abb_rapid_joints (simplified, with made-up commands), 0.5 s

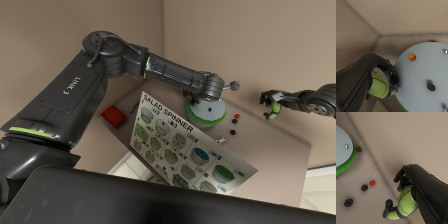R joints 79 81 -87 120 58 -57 48, 455 -348 165, 0 0 -100, 100 0 0, 30, tips 16 16 107, 16 77 108, 6 44 75, -10 40 66, -21 40 59. L joints 94 1 -107 94 59 -89 117, 473 -56 144, 0 0 -100, -94 -34 0, 18, tips 14 -29 124, 24 -62 126, 6 -62 125, -10 -43 56, -22 -41 51. Torso joints 447. Base. Head 9 56. Camera 93 8 603, 55 9 -83, 15 -99 0
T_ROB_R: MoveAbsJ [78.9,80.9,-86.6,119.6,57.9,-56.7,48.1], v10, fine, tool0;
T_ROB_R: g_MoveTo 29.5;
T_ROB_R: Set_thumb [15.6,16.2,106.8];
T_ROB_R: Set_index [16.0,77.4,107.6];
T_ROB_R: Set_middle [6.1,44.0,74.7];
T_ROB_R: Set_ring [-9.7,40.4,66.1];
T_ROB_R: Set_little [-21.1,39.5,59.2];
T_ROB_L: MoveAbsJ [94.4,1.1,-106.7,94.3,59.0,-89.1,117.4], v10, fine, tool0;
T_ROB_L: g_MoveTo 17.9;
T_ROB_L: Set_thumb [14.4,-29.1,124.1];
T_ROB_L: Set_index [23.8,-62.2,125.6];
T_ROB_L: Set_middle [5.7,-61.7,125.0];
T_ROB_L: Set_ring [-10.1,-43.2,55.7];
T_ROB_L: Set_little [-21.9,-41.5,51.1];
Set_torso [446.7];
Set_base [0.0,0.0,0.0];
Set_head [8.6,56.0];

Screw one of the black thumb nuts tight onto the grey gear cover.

T_ROB_R: MoveAbsJ [78.8,80.8,-86.7,119.6,57.7,-56.6,48.3], v10, fine, tool0;
T_ROB_R: g_MoveTo 29.3;
T_ROB_R: Set_thumb [16.2,16.9,106.9];
T_ROB_R: Set_index [15.7,77.7,107.8];
T_ROB_R: Set_middle [6.1,44.4,74.4];
T_ROB_R: Set_ring [-9.8,40.2,65.8];
T_ROB_R: Set_little [-20.8,39.5,59.2];
T_ROB_L: MoveAbsJ [95.5,5.6,-108.4,99.5,55.1,-80.2,107.9], v50, fine, tool0;
T_ROB_L: g_MoveTo 3.3;
T_ROB_L: Set_thumb [16.9,-49.0,118.2];
T_ROB_L: Set_index [21.8,-50.3,121.7];
T_ROB_L: Set_middle [6.0,-54.5,122.0];
T_ROB_L: Set_ring [-10.2,-43.5,55.5];
T_ROB_L: Set_little [-21.2,-40.6,51.8];
Set_torso [447.9];
Set_base [0.0,0.1,0.0];
